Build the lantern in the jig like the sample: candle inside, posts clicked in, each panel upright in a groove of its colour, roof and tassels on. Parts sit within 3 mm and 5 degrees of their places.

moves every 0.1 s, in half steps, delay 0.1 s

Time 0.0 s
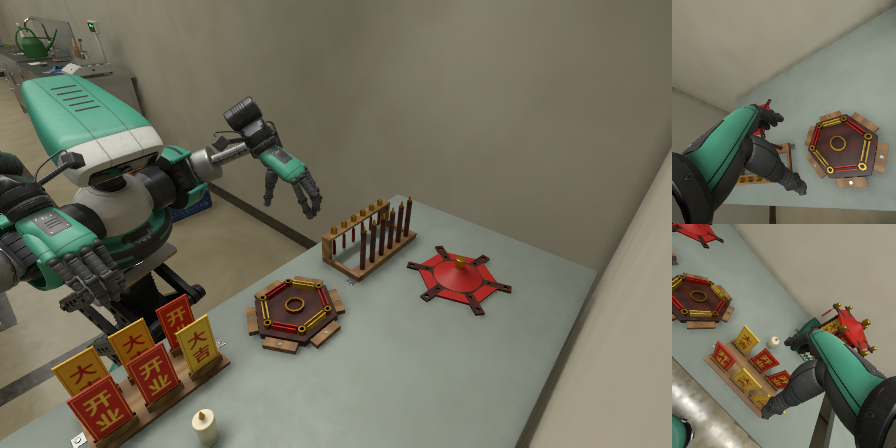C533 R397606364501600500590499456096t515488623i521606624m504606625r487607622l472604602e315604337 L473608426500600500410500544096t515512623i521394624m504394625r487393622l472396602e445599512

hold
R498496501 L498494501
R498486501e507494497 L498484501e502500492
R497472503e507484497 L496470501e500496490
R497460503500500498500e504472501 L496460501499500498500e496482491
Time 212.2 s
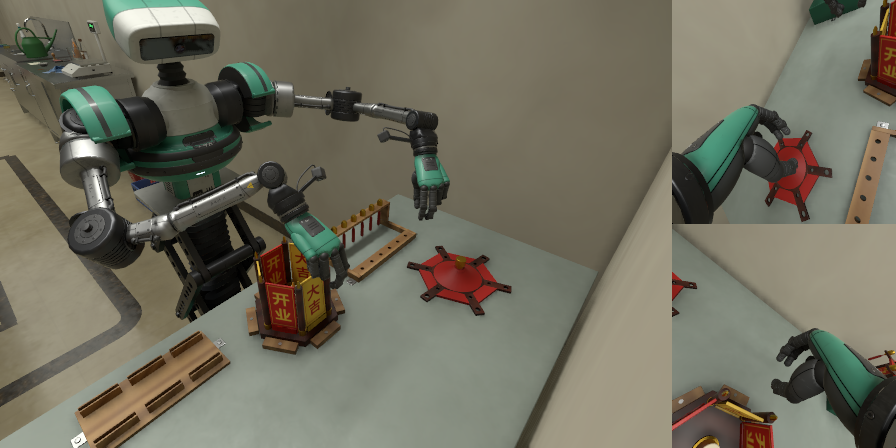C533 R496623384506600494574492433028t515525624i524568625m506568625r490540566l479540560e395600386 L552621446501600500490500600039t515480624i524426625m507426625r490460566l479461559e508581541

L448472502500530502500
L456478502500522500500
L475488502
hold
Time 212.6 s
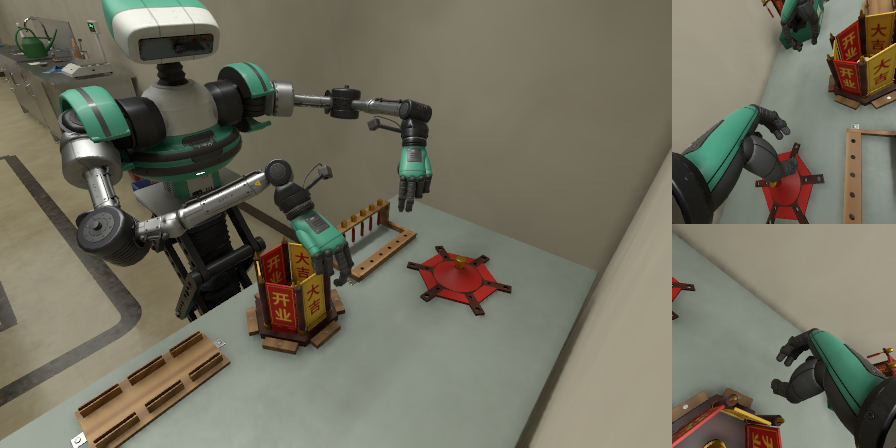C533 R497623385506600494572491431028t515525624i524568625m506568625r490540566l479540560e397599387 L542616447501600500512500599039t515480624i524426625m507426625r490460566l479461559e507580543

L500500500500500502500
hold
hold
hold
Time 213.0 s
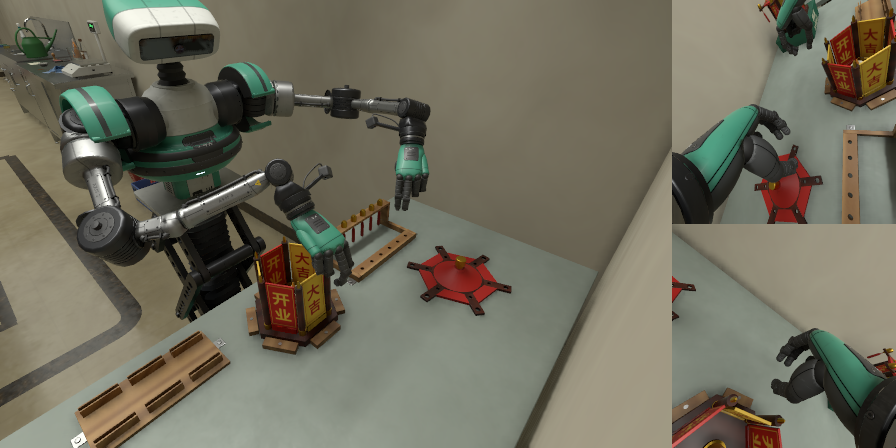C533 R497623385506600494572491432028t515525624i524568625m506568625r490540566l479540560e396599387 L541615447500600500513500599039t515480624i524426625m507426625r490460566l479461559e507580543

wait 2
R498498500
hold
L498500500
R500500500
hold
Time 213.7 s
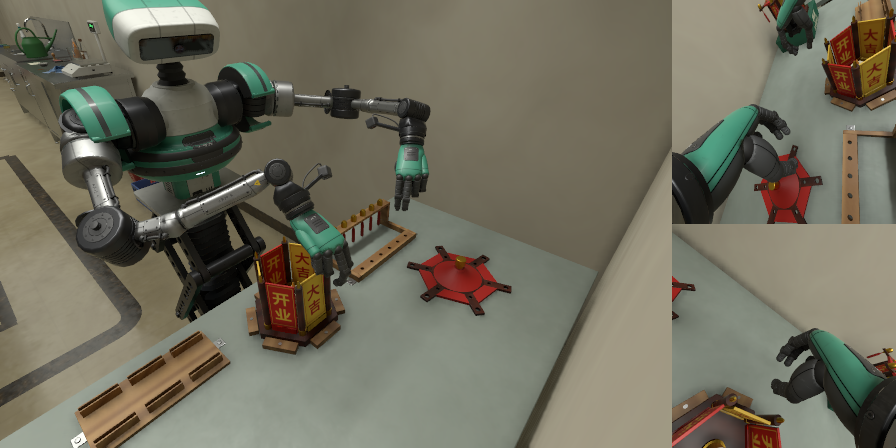C533 R497623385506600494572491432028t515525624i524568625m506568625r490540566l479540560e396599387 L541616447500600500513500599039t515480624i524426625m507426625r490460566l479461559e507580543

B496500500
B483500499
B469500499
B462499499
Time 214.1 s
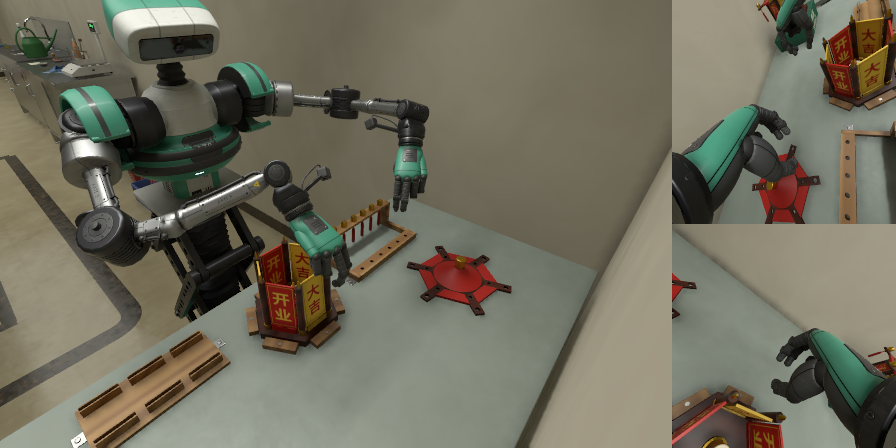C533 R495624386505600494572492431028t515525624i524568625m506568625r490540566l479540560e394599389 L539617448499600500513500599039t515480624i524426625m507426625r490460566l479461559e505580544

B467499499
B481500499
hold
hold
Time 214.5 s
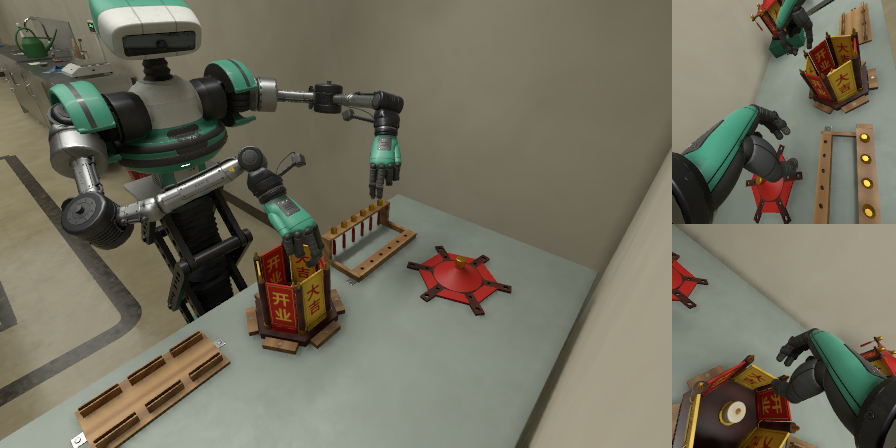C533 R482621397507599493572490431028t515525624i524568625m506568625r490540566l479540560e384599398 L526614459501600499514501599039t515480624i524426625m507426625r490460566l479461559e496580553

hold
hold
hold
hold
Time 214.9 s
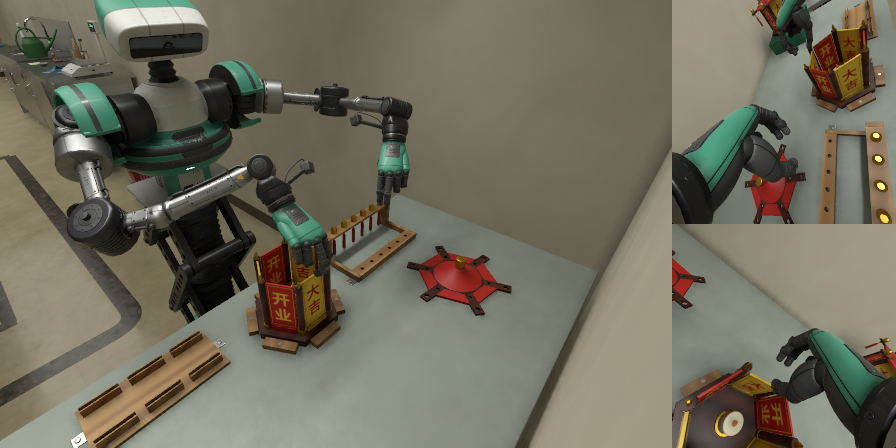C533 R486623394506600494572492431028t515525624i524568625m506568625r490540566l479540560e385600397 L530616455500600500514500599039t515480624i524426625m507426625r490460566l479461559e497580552

hold
hold
hold
hold
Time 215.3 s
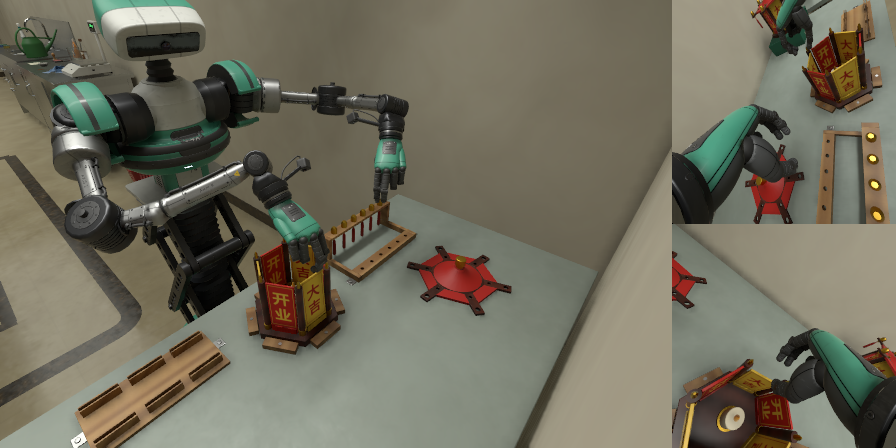C533 R485623395506600494572491431028t515525624i524568625m506568625r490540566l479540560e385599397 L529616456500600500513500599039t515480624i524426625m507426625r490460566l479461559e496580553

R500516502
R501534502
R501548502
R502548500
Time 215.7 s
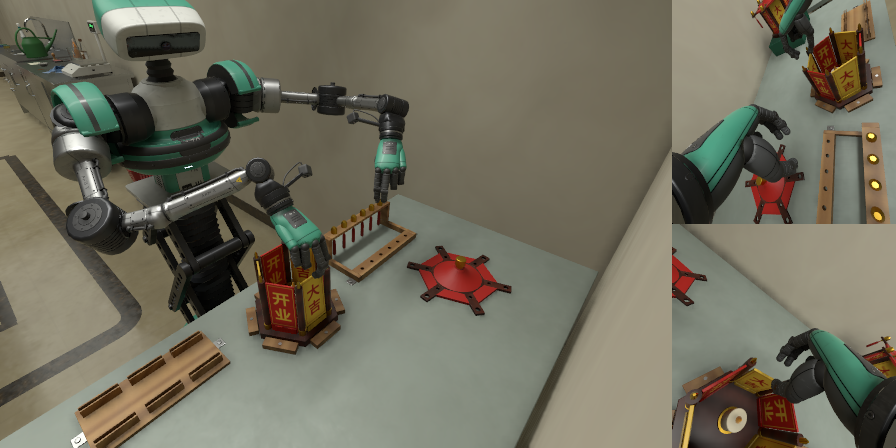C533 R486627395506600494572491431028t515525624i524568625m506568625r490540566l479540560e385601398 L529615456500600500514500599039t515480624i524426625m507426625r490460566l479461559e496580552

R502544499
R500538500
R498528501
R498518500
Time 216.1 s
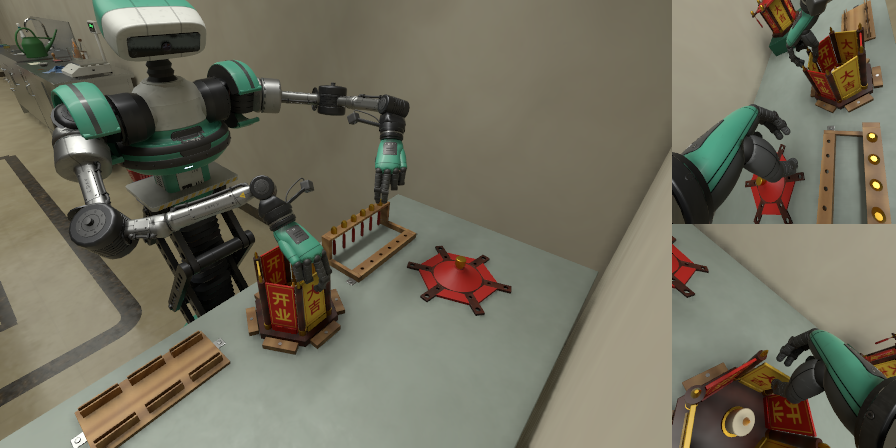C533 R486636395506600494572491431028t515525624i524568625m506568625r490540566l479540560e383605399 L529616456500600500514500599039t515480624i524426625m507426625r490460566l479461559e496580552

R500510500
hold
hold
hold
hold
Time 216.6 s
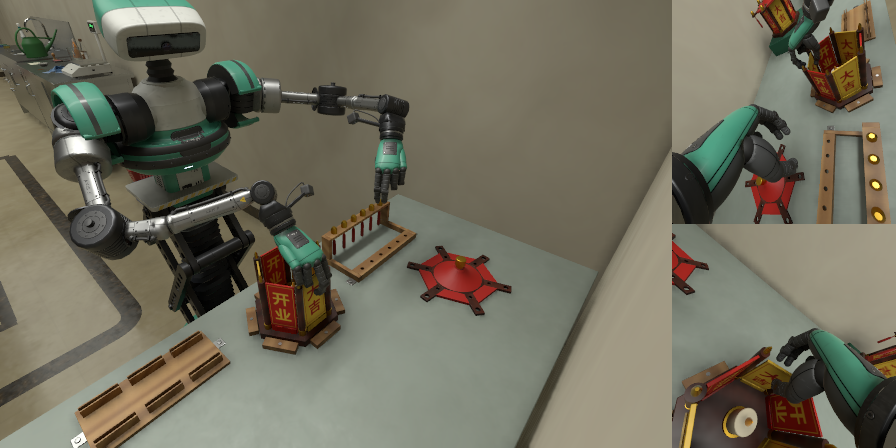C533 R486638395506600494572491431028t515525624i524568625m506568625r490540566l479540560e383606400 L529616456500600500514500599039t515480624i524426625m507426625r490460566l479461559e496580552

hold
hold
hold
R500498502
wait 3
R505500495
R509500490
R509498490
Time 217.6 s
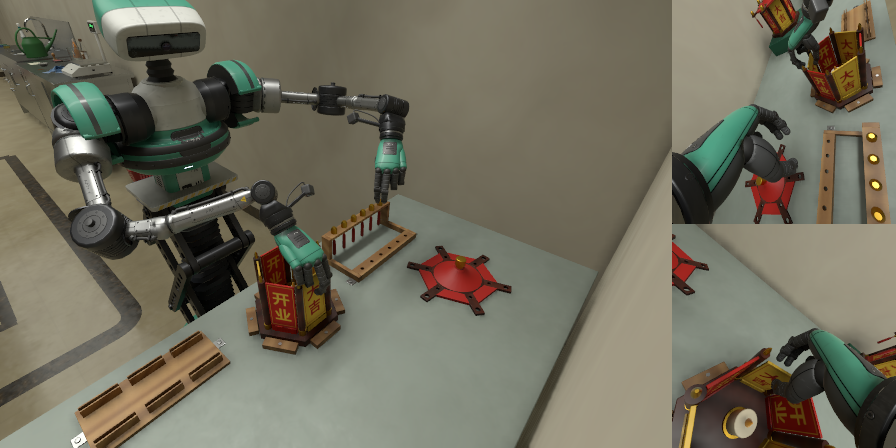C533 R487638394506600494572491431028t515525624i524568625m506568625r490540566l479540560e383606400 L529616456500600500514500599039t515480624i524426625m507426625r490460566l479461559e496580552

R505500495
R503500497
R502500499
R502498499
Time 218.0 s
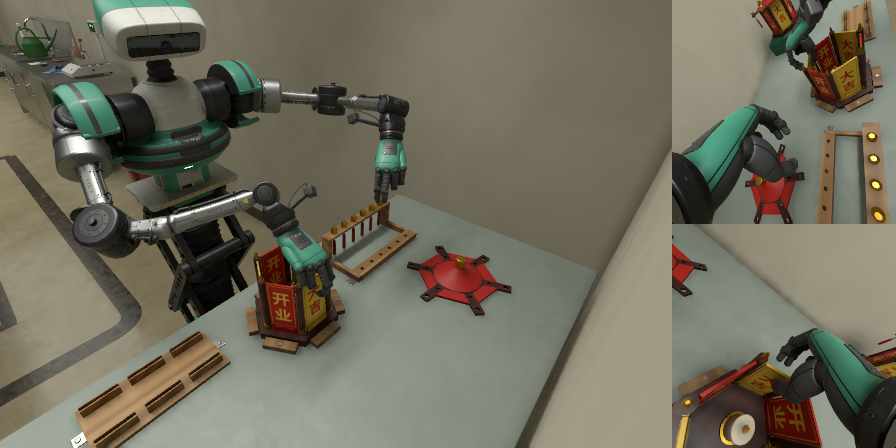C533 R488638393506600494572491431028t515525624i524568625m506568625r490540566l479540560e384605400 L529616456500600500514500599039t515480624i524426625m507426625r490460566l479461559e496580552

hold
R500500498
hold
R498500501
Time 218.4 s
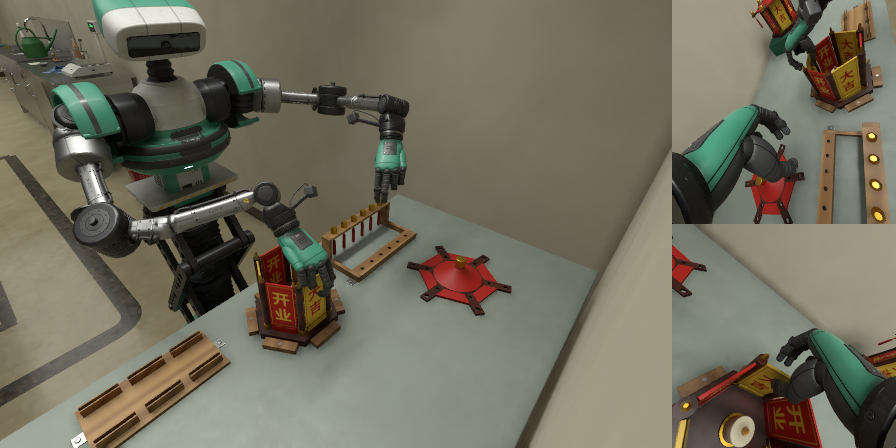C533 R488638393506600494572491431028t515525624i524568625m506568625r490540566l479540560e384605400 L529616456500600500514500599039t515480624i524426625m507426625r490460566l479461559e496580552

hold
hold
hold
hold
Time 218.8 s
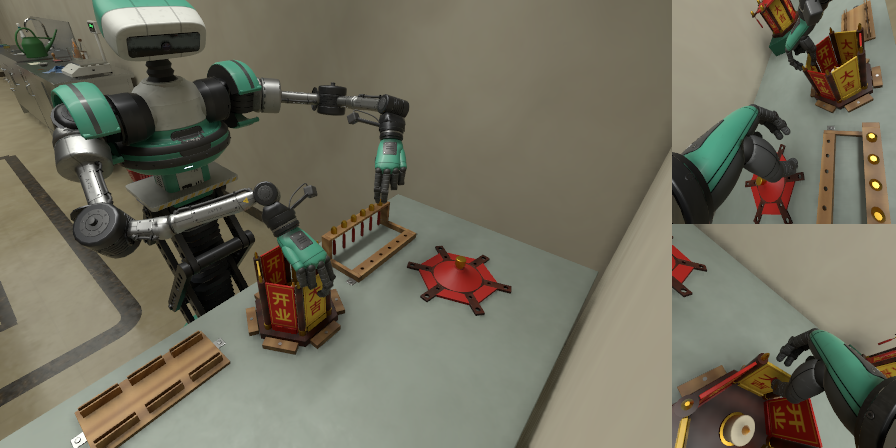C533 R488638393506600494572491431028t515525624i524568625m506568625r490540566l479540560e384605400 L529616456500600500514500599039t515480624i524426625m507426625r490460566l479461559e496580552

hold
hold
hold
hold
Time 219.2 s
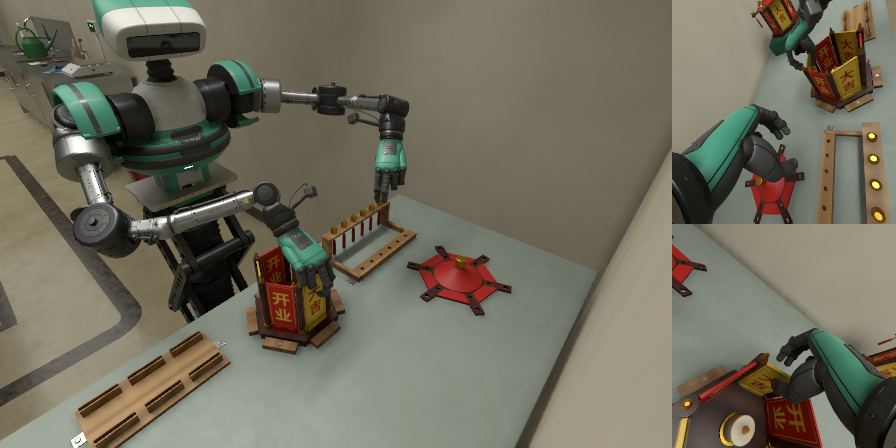C533 R488638393506600494572491431028t515525624i524568625m506568625r490540566l479540560e384605400 L529616456500600500514500599039t515480624i524426625m507426625r490460566l479461559e496580552

hold
hold
hold
hold
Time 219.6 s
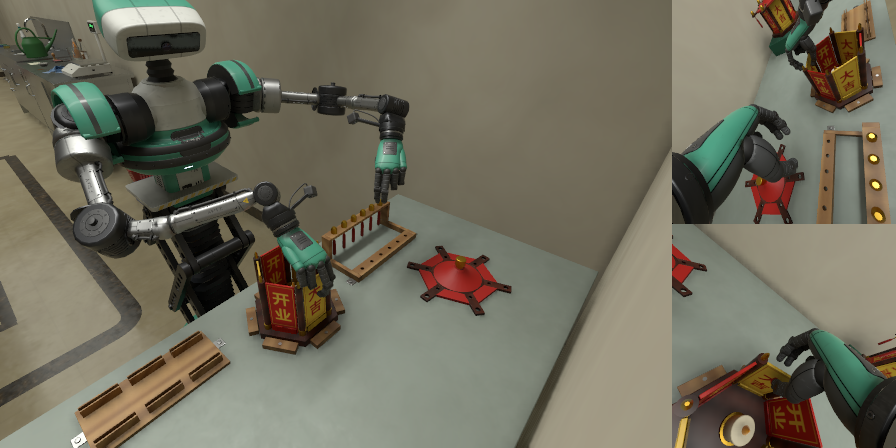C533 R488638393506600494572491431028t515525624i524568625m506568625r490540566l479540560e384605400 L529616456500600500514500599039t515480624i524426625m507426625r490460566l479461559e496580552

R492496506 L517510498500492500500t500504500i500497500m500496500
R487492511 L536522496500480500500
R490488508 L550532495500470500500i500497500
R497482503 L557534495500464500500
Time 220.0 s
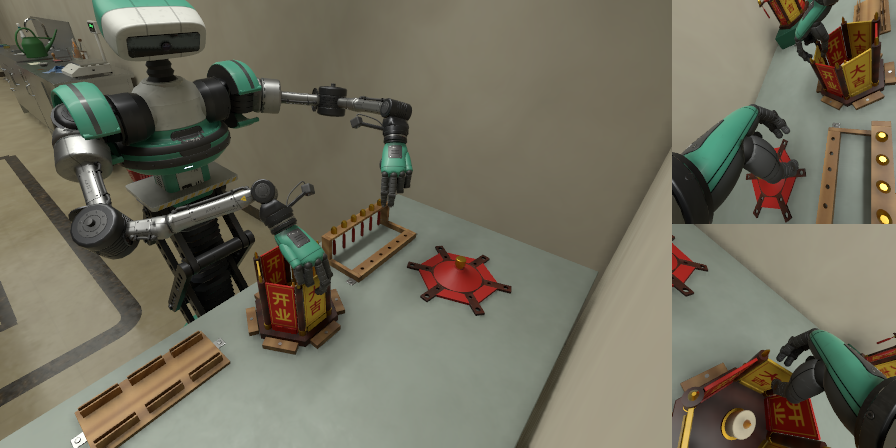C533 R486637394506600494572491431028t515525624i524568625m506568625r490540566l479540560e383605400 L534619456500600500504500600045t515483624i524424625m507423625r490460566l479461559e496580552

R500468502 L557532495500460500500
R500456502500498500500e504478491 L555532494500460500500
R497452497500496500500 L550530495500460498500
R488454489500494500500 L548530495500458498500
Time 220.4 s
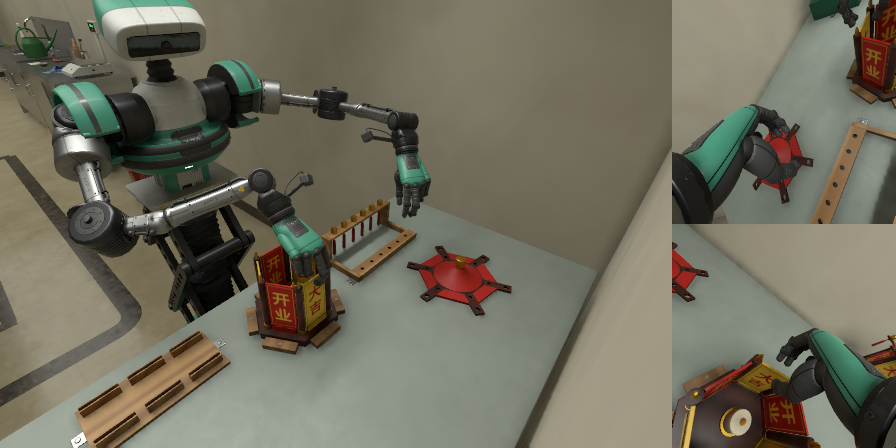C533 R486630395506600494573491432028t515525624i524568625m506568625r490540566l479540560e384603399 L546626455499600500477500597046t515484624i524423625m507422625r490460566l479461559e497582549

R471460475501488502500 L546530494499458498500
R454464460501480502500 L546530494499458498500
R437470446501470502500 L546530494500460498500
R427476436501464502500 L545530494500460500500
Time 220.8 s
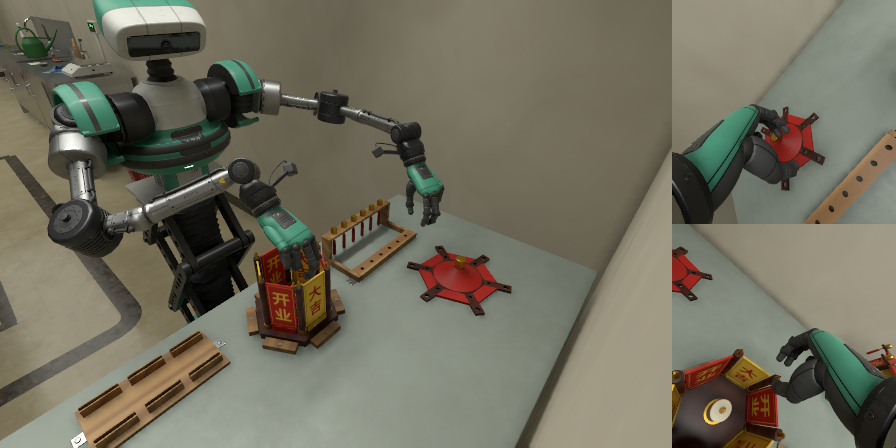C533 R479622389506600495580492440028t515525624i524568625m506568625r490540566l479540560e378600394 L556632454500600500449500586046t515484624i524423625m507422625r490460566l479461559e497583545

R423482433503462503500 L546532494500458500500
R426486438503462503500e416480472 L548534495500458498500
R432488441501462502500 L553538494500460498500e499504451
R434490441501462502500 L555542494500462500500
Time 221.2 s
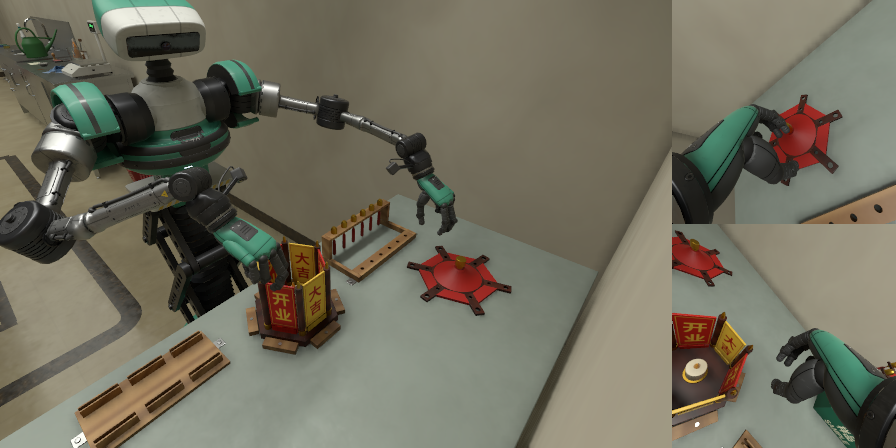C533 R463619376505600497593495464028t515525624i524568625m506568625r490540566l479540560e360597388 L566639452500600500426500567046t515484624i524423625m507422625r490460566l479461559e497585538

R432490441501462502500 L546538494500468498500
R430494440503460503500 L531536497500476498500
R428494440503460503500 L517520498500486498500
R426494439501460502500
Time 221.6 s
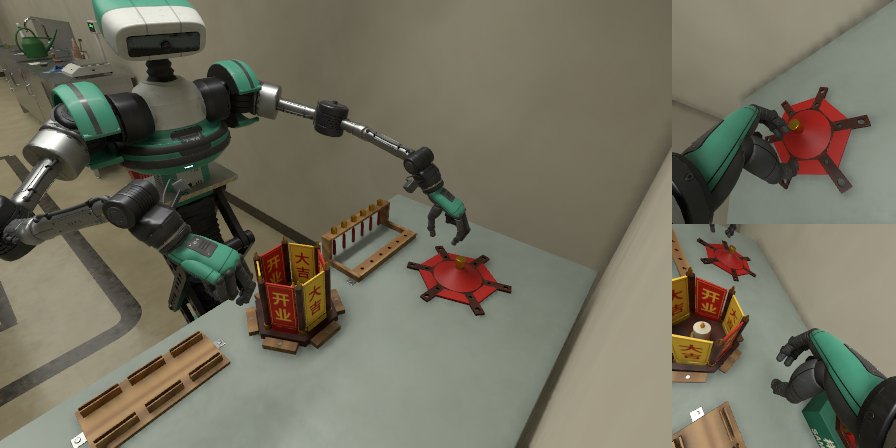C533 R449617364503600499600497491028t515525624i524568625m506568625r490540566l479540560e348593386 L574647452500600500414500551046t515484624i524423625m507422625r490460566l479461559e496587526

R422494437500462502500
R422496437501466502500
R435498446501472502500
R452498458500480502500 L500500500
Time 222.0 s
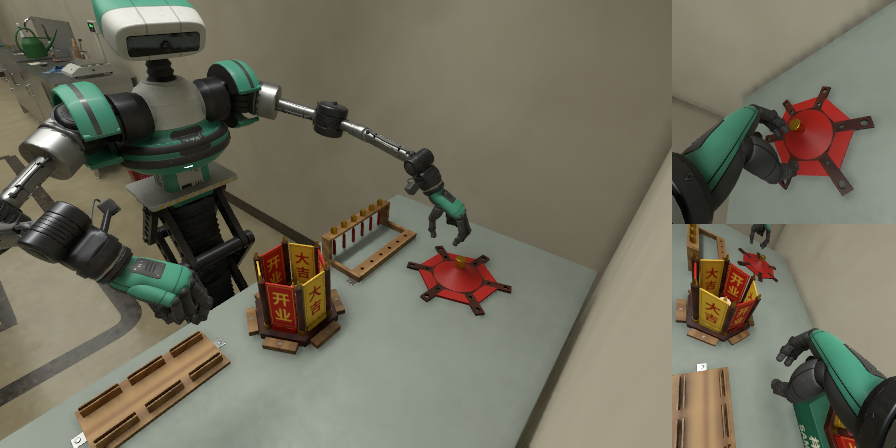C533 R433616351501600500599499516028t515525624i524568625m506568625r490540566l479540560e342591385 L575647452500600500413500550046t515484624i524423625m507422625r490460566l479461559e496587525

R474498478
hold
R498500500
hold
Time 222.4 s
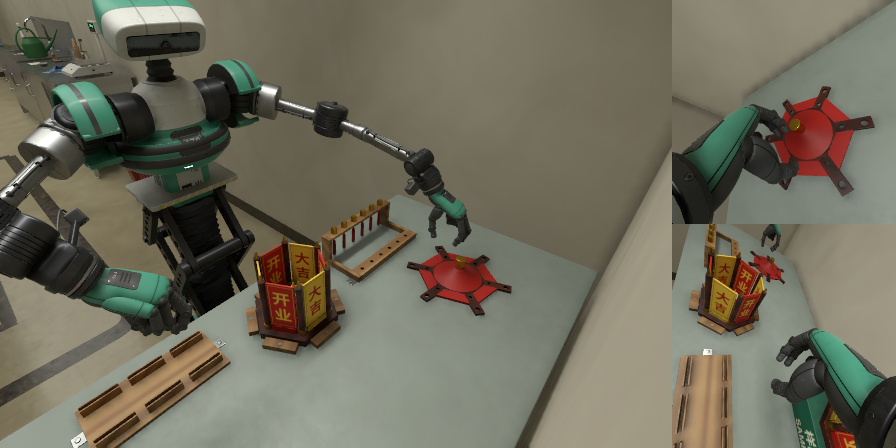C533 R428616347500600500598500522028t515525624i524568625m506568625r490540566l479540560e341590385 L575648452500600500413500550046t515484624i524423625m507422625r490460566l479461559e496587525

R500500500
B505500500
B513500500
B522500500
B527500501
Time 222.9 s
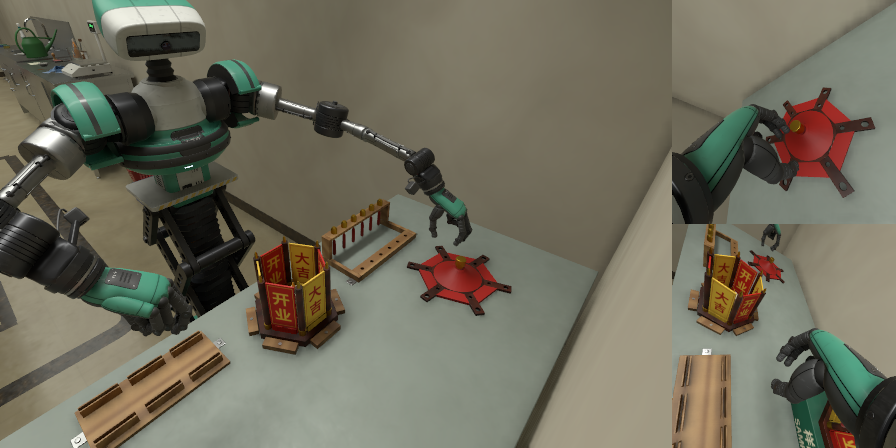C533 R429615346501600500598499522028t515525624i524568625m506568625r490540566l479540560e343590384 L576647451501600500413501550046t515484624i524423625m507422625r490460566l479461559e497587523

B527500501
B522500500
B512499500
hold
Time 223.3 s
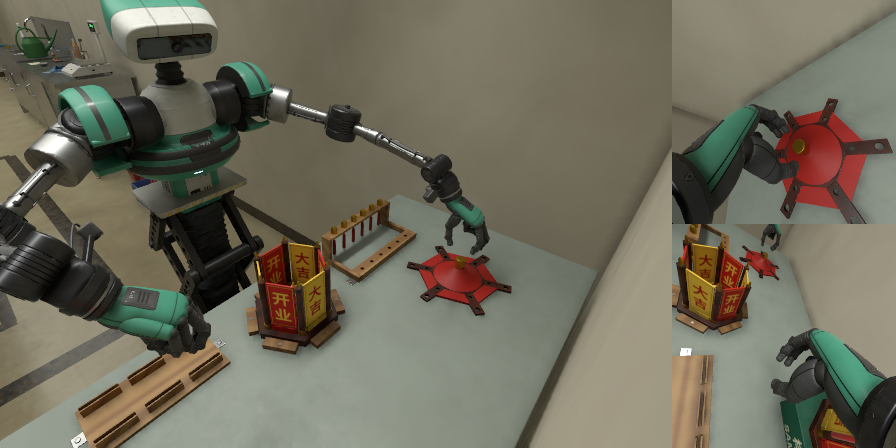C533 R439617337500600500598500522028t515525624i524568625m506568625r490540566l479540560e351590376 L585649442500600501413500550046t515484624i524423625m507422625r490460566l479461559e505587516

hold
hold
hold
hold
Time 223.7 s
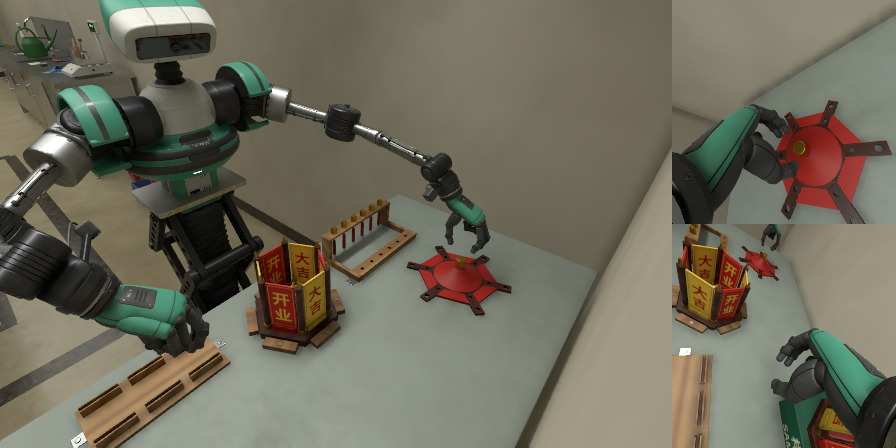C533 R437615338500600500598500522028t515525624i524568625m506568625r490540566l479540560e351590376 L584647443501600500413500550046t515484624i524423625m507422625r490460566l479461559e505587516

hold
hold
hold
hold
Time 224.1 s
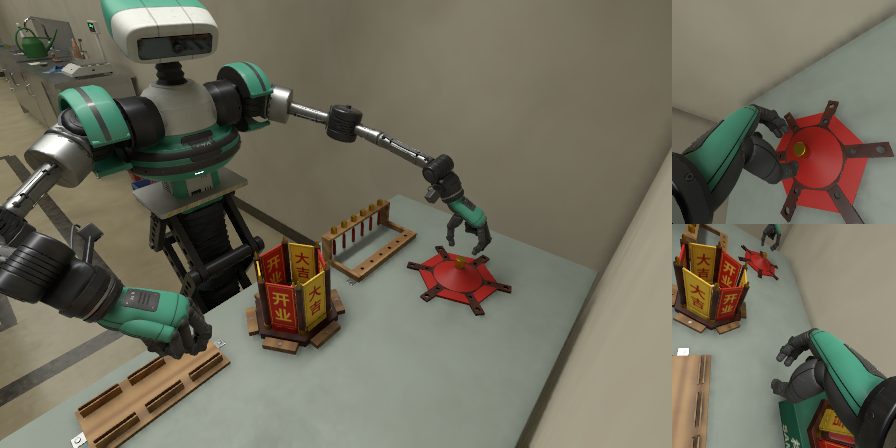C533 R438616337500600500598500522028t515525624i524568625m506568625r490540566l479540560e351590376 L585648442500600501413500550046t515484624i524423625m507422625r490460566l479461559e505587516

hold
L501518496
L501536494
L501554494
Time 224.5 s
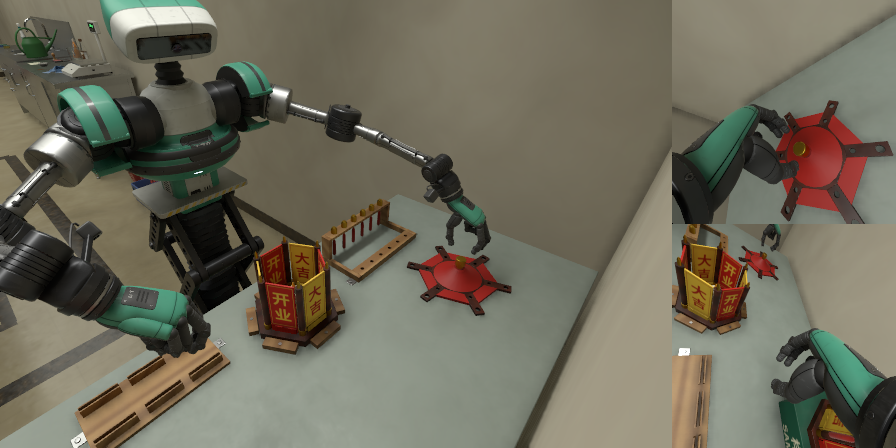C533 R438616337500600500598500522028t515525624i524568625m506568625r490540566l479540560e351590376 L585649442500600500413500550046t515484624i524423625m507422625r490460566l479461559e505588515

L500560498
L500550500
L500528502
L500512500
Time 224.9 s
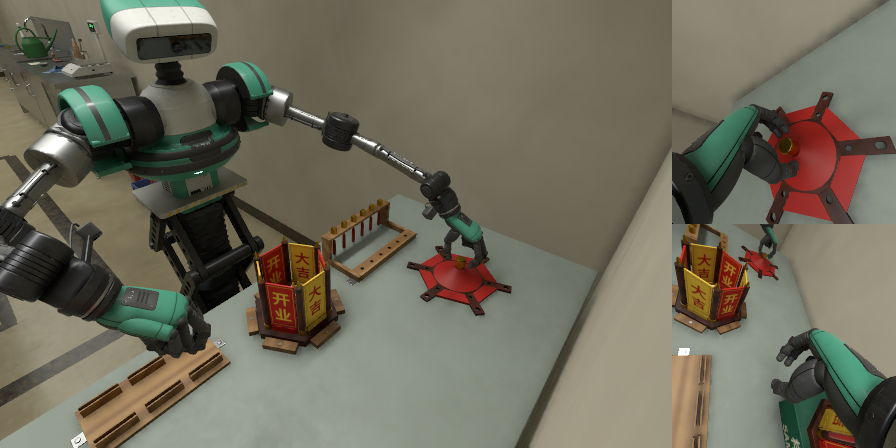C533 R438616337500600500598500522028t515525624i524568625m506568625r490540566l479540560e351590376 L585660442500600501413500550046t515484624i524423625m507422625r490460566l479461559e503592510

hold
hold
hold
hold
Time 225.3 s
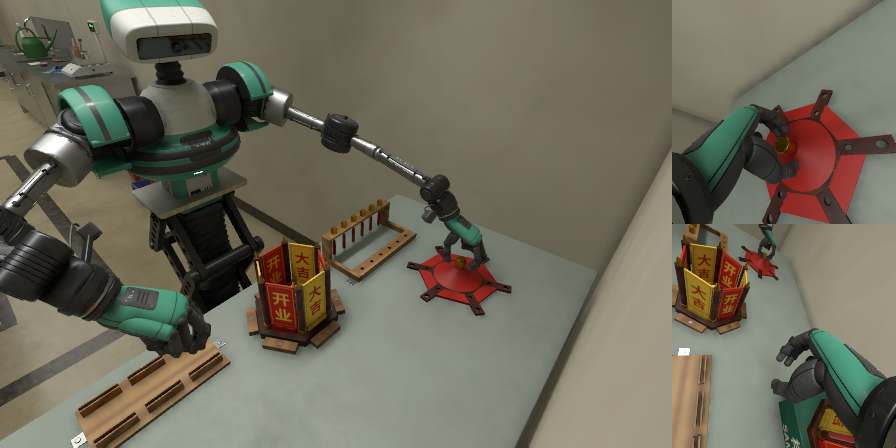C533 R438616337500600500598500522028t515525624i524568625m506568625r490540566l479540560e351590376 L585661442500600500413500550046t515484624i524423625m507422625r490460566l479461559e502593509

Lt500497500i500502500m500503500
Lt500495500i500505500m500505500
hold
Lt500496500i500504500m500505500
Lt500497500i500504500m500505500
Lt500497500i500504500m500505500
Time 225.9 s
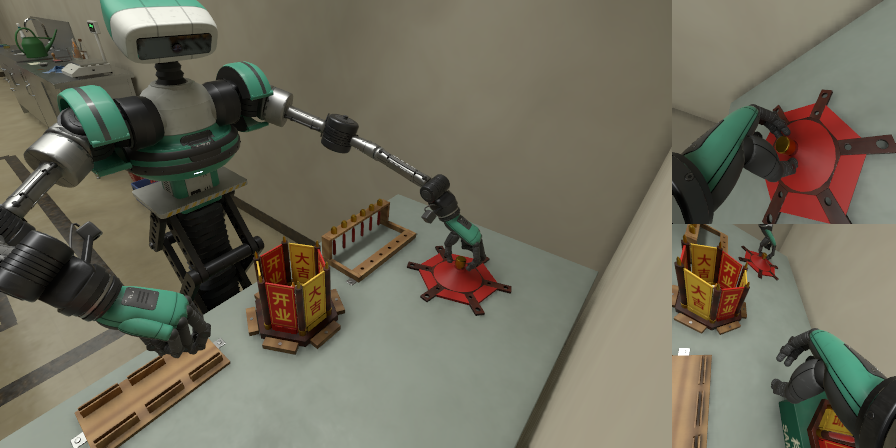C533 R438616337500600500598500522028t515525624i524568625m506568625r490540566l479540560e351590376 L585661442500600500413500550037t515479624i524428625m507428625r490460566l479461559e502593509

Li500504500m500505500
Lt500497500i500504500m500505500
Lt500497500i500504500m500505500
Lt500497500i500504500m500505500
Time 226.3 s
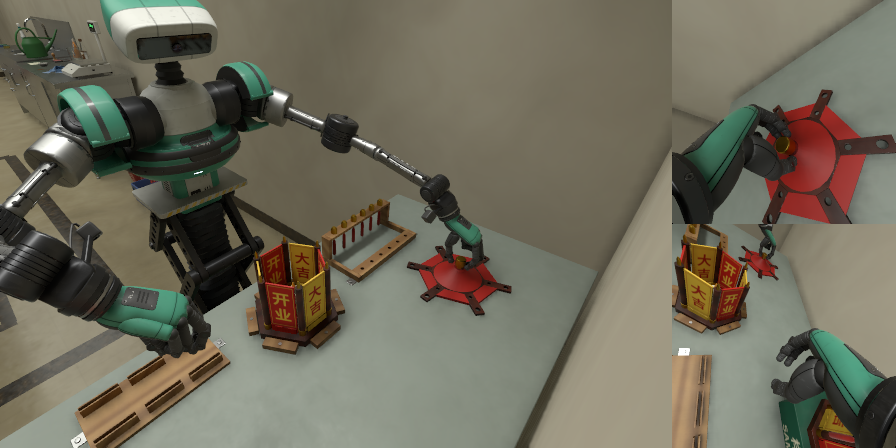C533 R438616337500600500598500522028t515525624i524568625m506568625r490540566l479540560e351590376 L585661442500600500413500550028t515476624i524432625m507434625r490460566l479461559e502593509

Lt500497500i500504500m500499500
Lt500501500i500504500
Lt500497500i500501500m499503499
Lt501487497i499505498m499509497r500500498l500500498
